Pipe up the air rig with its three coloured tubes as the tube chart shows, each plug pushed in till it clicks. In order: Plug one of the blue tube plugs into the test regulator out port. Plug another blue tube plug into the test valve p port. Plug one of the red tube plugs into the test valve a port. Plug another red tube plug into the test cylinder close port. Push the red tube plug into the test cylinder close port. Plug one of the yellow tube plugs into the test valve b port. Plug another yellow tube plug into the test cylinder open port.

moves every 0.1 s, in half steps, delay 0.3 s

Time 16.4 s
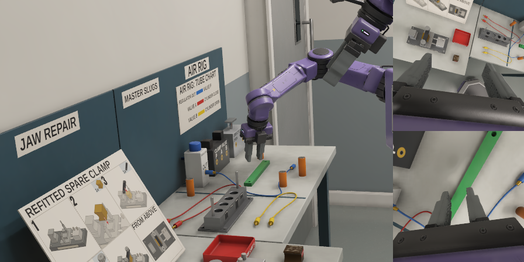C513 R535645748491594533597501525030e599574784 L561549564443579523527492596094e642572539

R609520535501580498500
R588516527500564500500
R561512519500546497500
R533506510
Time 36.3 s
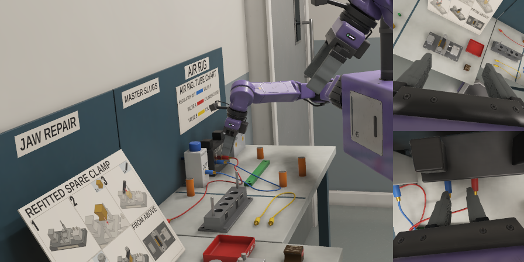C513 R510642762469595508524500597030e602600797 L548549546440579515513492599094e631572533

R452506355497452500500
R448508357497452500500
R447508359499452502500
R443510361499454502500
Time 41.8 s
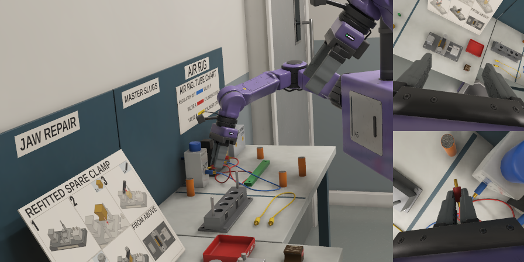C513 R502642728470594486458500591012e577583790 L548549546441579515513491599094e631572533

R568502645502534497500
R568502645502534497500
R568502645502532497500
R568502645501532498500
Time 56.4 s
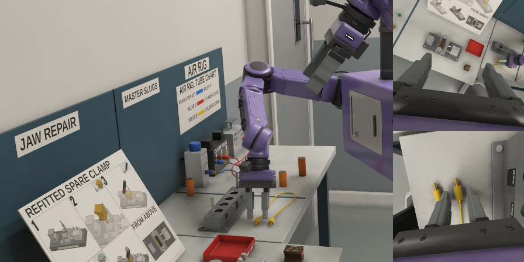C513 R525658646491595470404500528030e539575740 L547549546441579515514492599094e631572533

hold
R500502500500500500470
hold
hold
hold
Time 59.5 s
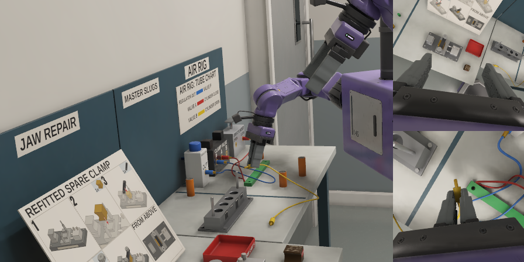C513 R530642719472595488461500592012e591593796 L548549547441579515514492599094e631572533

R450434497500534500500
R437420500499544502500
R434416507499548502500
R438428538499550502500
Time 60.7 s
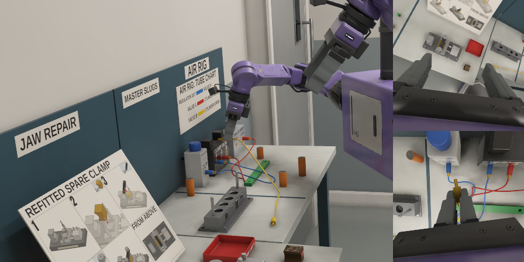C513 R512624741469595504517501599012e589588795 L548549547441579515514492599094e631572533

R547562616503514500500e597572486
R544564607503512500500
R540564596503510500500
R529554575
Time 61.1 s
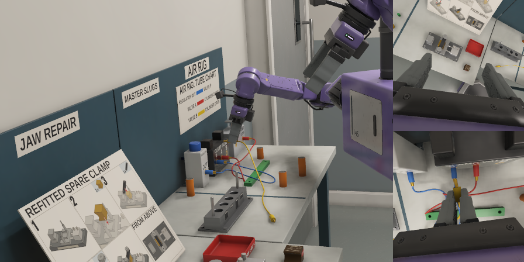C513 R518633763470595508529502596012e605606796 L548549546441579515514492599094e631572533

R521540551501504498500
R511520528501502498500
hold
R500502503
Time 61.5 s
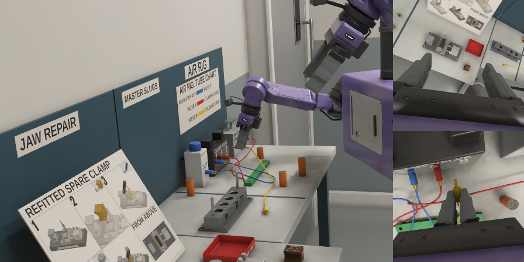C513 R524644780470595510535501594012e619615793 L548549547441579515514492599094e631572533

hold
hold
hold
hold
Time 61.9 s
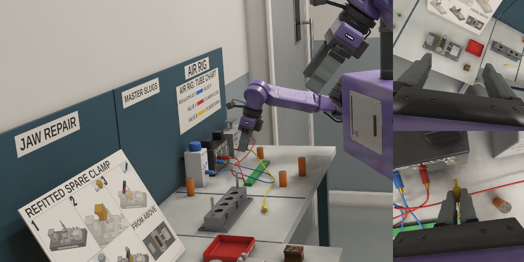C513 R526646783471595511536500593012e621616792 L548549547441579515514492599094e631572533

hold
R498498499
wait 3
R493508502
R484516505
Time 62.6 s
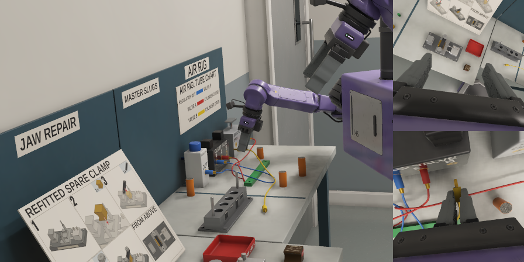C513 R526646783471595511536500593012e621616792 L548549547441579515514492599094e631572533

R471520508
R466518509
R466510512
R470504510500500503500
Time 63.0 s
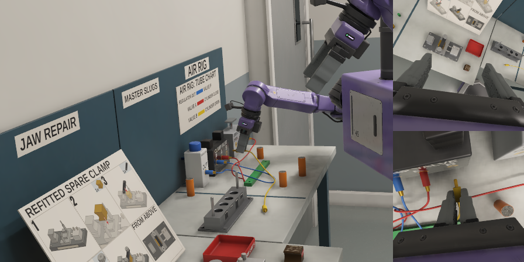C513 R524648784471595511536500593012e620616792 L548549546441579515514492599094e631572533

R473500509
R473500509
R470498510502500504500
R466498509
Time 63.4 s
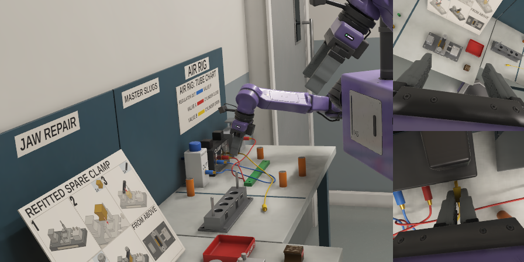C513 R518650786471595511536500593012e616614793 L548549547441579515514492599094e631572533

R464500510 L494502501
R463500512
R467500510 L492502501
R470500510504498508500
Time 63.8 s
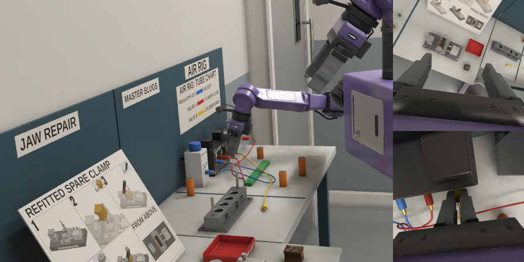C513 R516650786472595511537500593012e612613794 L549549546440579515514492599094e631572533

R481500505502498507500
R494500501
R502500497
R508500496502498504500
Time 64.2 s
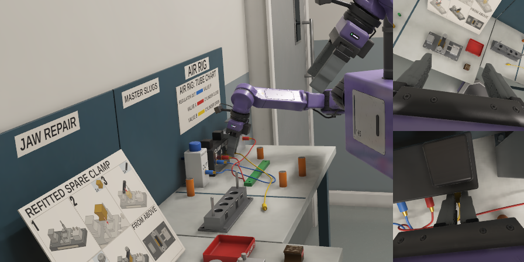C513 R516650787473596510537500593012e610612795 L550548546440579515514492599094e631572533

R509500494
R509500494 L498502499
hold
L501500498
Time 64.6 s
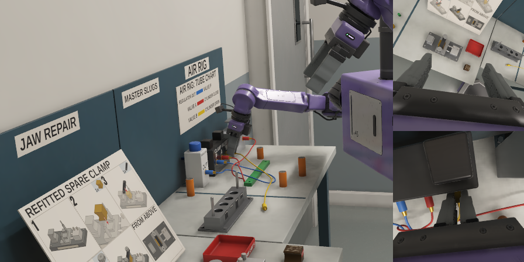C513 R516650787471595512536500593012e613613794 L548549547441579515513492599094e631572533

R509500494498500499500
hold
R509500494498500499518
R505500496
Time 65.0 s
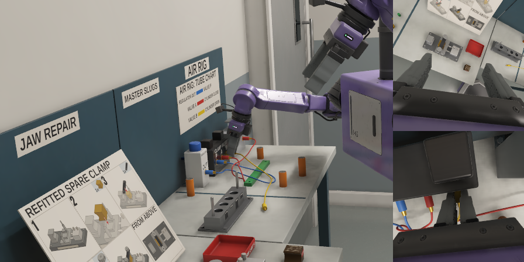C513 R516650787470595512536500593012e614614794 L547549547441579515513492599094e631572533

R499496502
R496490502
R501480496500498497500
R512464471500490497500
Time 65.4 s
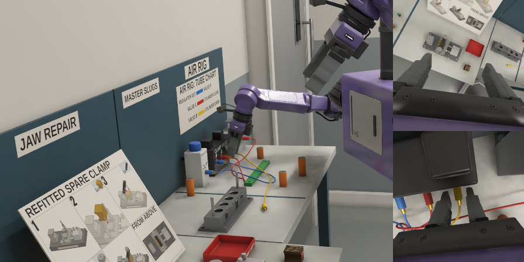C513 R517650786470595511536500593030e614614794 L548549547441579515514492599094e631572533

R519454442498476499500
R523464404498458499500 L504500498
R520484375500442497500
R518500358501432496500
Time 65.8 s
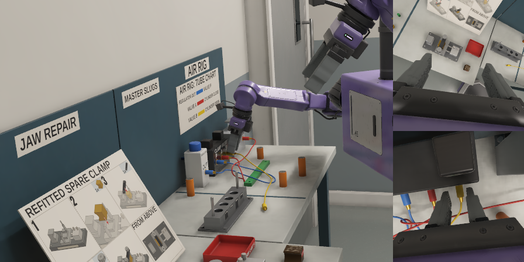C513 R517646784471595510533500594030e614613794 L547549547441579515514492599094e631572533

R517506349501428496500
R520506349500426497500
R520506349500426497500
R521506350500426497500 L500500500
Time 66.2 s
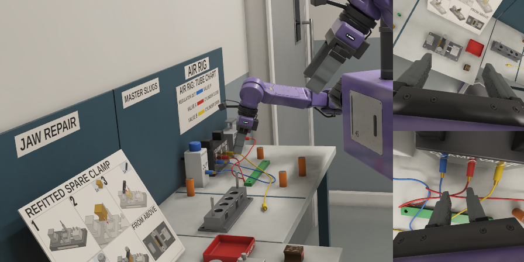C513 R521642763470595500499499600030e612611795 L548549546441579515514492599094e631572533

R521506350502428497500
R523506349501428498500
R521506350500428497500
R523506351500426497500
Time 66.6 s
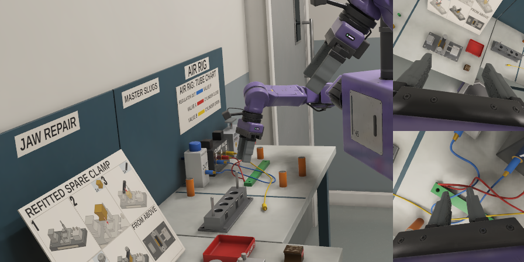C513 R524643737475596489457499590030e603604796 L548549547440579515514492599094e631572533

R522506353501428496500
R522510353501428496500
R520514355500430497500
R520520362500432497500
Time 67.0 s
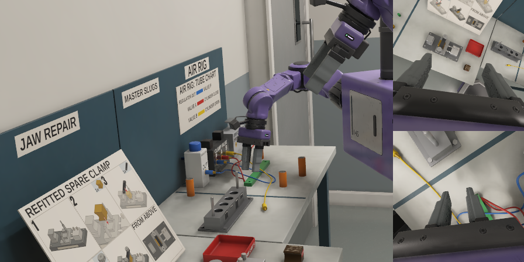C513 R528644711483597482422498563030e584584793 L548549547441579515514492599094e631572533

R520524375498438499500
R518522401498452499500
R511516430498466499500
R505508461
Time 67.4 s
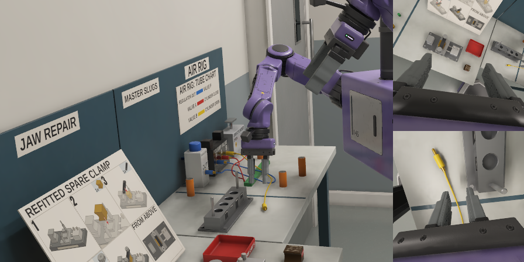C513 R531647687494598479404499527030e562567776 L548549546441579515513492599094e631572533

R502504484497492500500
hold
R500500500
hold
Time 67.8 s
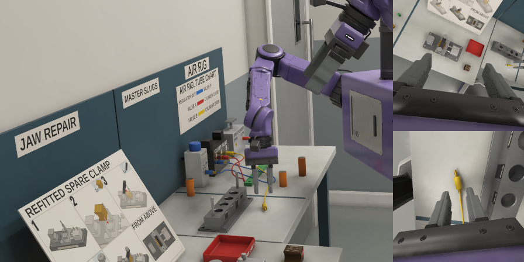C513 R533650675499598478400500507030e552564763 L548549546441579515514492599094e631572533

R498502499
R499512494500498500500
R498524489
R498538486500496500500
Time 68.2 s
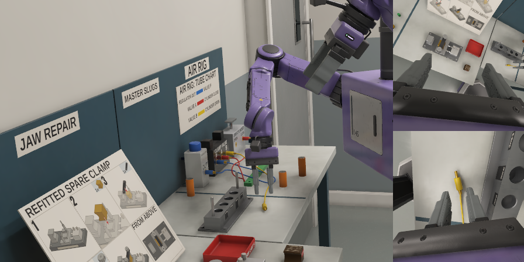C513 R533650675498597477400500507030e552565763 L548549547441579515514492599094e631572533

R498548486500496500500
R498542489
R499530494
hold
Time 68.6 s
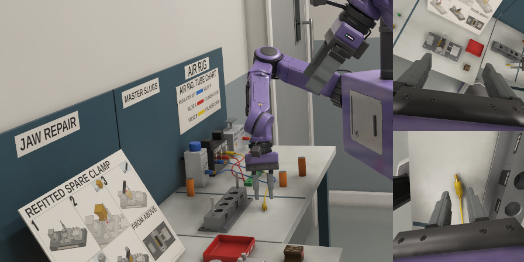C513 R533654673499597477400500505030e550566761 L548549547441579515514492599094e631572533

R500506500
hold
hold
hold
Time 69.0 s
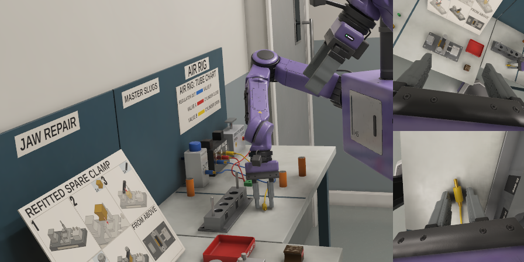C513 R533659672499597477400500504030e548568758 L548549546441579515514492599094e631572533

R500502500500500500470
hold
hold
hold
R500494500
